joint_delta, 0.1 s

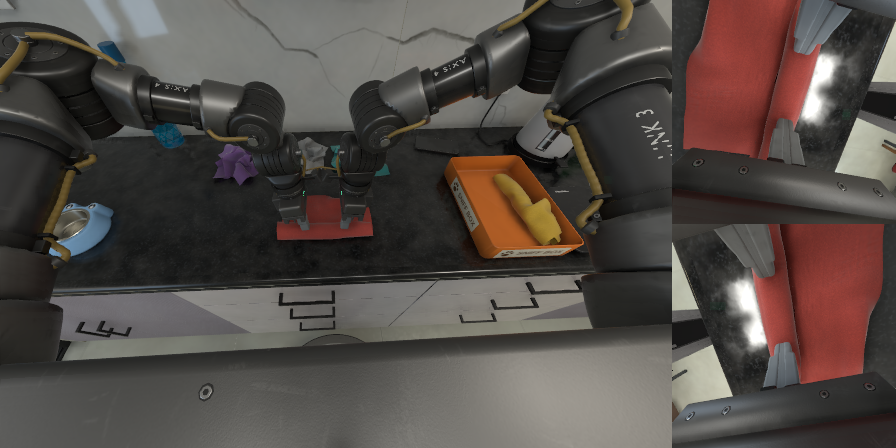R joints 109 8 -120 109 -49 15 100, 445 -44 39, -11 14 -99, 99 1 -11, 0. L joints 101 14 -107 109 -65 11 95, 446 59 39, -10 -14 -99, -99 1 10, 0. Torso joints 687. Base. Head -3 56. Camera 120 -4 521, 56 -3 -83, -5 -100 0

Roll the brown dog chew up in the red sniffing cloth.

R497499497484499506488501 L498498497484500504487500 B500500500
